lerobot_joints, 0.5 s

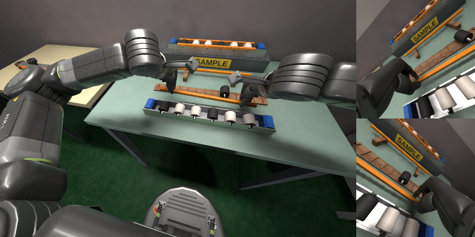R joints 118 44 -99 122 61 -77 82, 511 -127 52, 7 0 -100, 100 2 7, 0, tips 15 35 124, 16 55 126, 7 45 62, -10 43 56, -22 42 51. L joints 99 44 -73 122 58 -93 72, 506 137 73, 6 0 -100, -100 0 -6, 0, tips 15 -37 124, 16 -57 125, 6 -45 63, -10 -43 56, -22 -41 51. Torso joints 169. Base. Camera 163 19 387, 55 17 -82, 23 -97 -4
{"right_j1.pos": 117.7, "right_j2.pos": 43.7, "right_j3.pos": -99.5, "right_j4.pos": 122.0, "right_j5.pos": 60.8, "right_j6.pos": -77.0, "right_j7.pos": 81.9, "right_grip.pos": 0, "right_thumb_x.pos": 15.4, "right_thumb_y.pos": 34.9, "right_thumb_z.pos": 124.3, "right_index_x.pos": 16.4, "right_index_y.pos": 54.7, "right_index_z.pos": 125.9, "right_middle_x.pos": 6.6, "right_middle_y.pos": 45.1, "right_middle_z.pos": 62.5, "right_ring_x.pos": -9.9, "right_ring_y.pos": 43.1, "right_ring_z.pos": 55.6, "right_little_x.pos": -21.8, "right_little_y.pos": 41.5, "right_little_z.pos": 51.2, "left_j1.pos": 99.1, "left_j2.pos": 43.8, "left_j3.pos": -73.2, "left_j4.pos": 121.9, "left_j5.pos": 58.2, "left_j6.pos": -93.4, "left_j7.pos": 72.5, "left_grip.pos": 0, "left_thumb_x.pos": 15.1, "left_thumb_y.pos": -36.8, "left_thumb_z.pos": 123.8, "left_index_x.pos": 15.9, "left_index_y.pos": -56.8, "left_index_z.pos": 125.3, "left_middle_x.pos": 6.5, "left_middle_y.pos": -45.4, "left_middle_z.pos": 62.6, "left_ring_x.pos": -10.5, "left_ring_y.pos": -43.4, "left_ring_z.pos": 55.6, "left_little_x.pos": -21.9, "left_little_y.pos": -41.5, "left_little_z.pos": 50.7, "t1.pos": 168.7, "forward.pos": 0.0, "left.pos": 0.0, "turn_left.pos": 0.0}

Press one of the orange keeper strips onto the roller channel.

{"right_j1.pos": 119.3, "right_j2.pos": 45.0, "right_j3.pos": -98.1, "right_j4.pos": 127.7, "right_j5.pos": 62.7, "right_j6.pos": -81.3, "right_j7.pos": 85.7, "right_grip.pos": 0, "right_thumb_x.pos": 19.2, "right_thumb_y.pos": 64.9, "right_thumb_z.pos": 111.2, "right_index_x.pos": 22.0, "right_index_y.pos": 25.1, "right_index_z.pos": 110.0, "right_middle_x.pos": 6.6, "right_middle_y.pos": 44.9, "right_middle_z.pos": 62.2, "right_ring_x.pos": -9.9, "right_ring_y.pos": 42.6, "right_ring_z.pos": 55.8, "right_little_x.pos": -21.4, "right_little_y.pos": 41.2, "right_little_z.pos": 51.6, "left_j1.pos": 97.7, "left_j2.pos": 45.0, "left_j3.pos": -73.4, "left_j4.pos": 128.3, "left_j5.pos": 56.9, "left_j6.pos": -95.6, "left_j7.pos": 76.9, "left_grip.pos": 0, "left_thumb_x.pos": 18.3, "left_thumb_y.pos": -63.3, "left_thumb_z.pos": 111.2, "left_index_x.pos": 21.8, "left_index_y.pos": -29.0, "left_index_z.pos": 111.6, "left_middle_x.pos": 6.4, "left_middle_y.pos": -44.6, "left_middle_z.pos": 63.3, "left_ring_x.pos": -10.7, "left_ring_y.pos": -43.7, "left_ring_z.pos": 55.3, "left_little_x.pos": -21.5, "left_little_y.pos": -41.4, "left_little_z.pos": 50.7, "t1.pos": 169.6, "forward.pos": 0.1, "left.pos": -0.1, "turn_left.pos": 0.0}
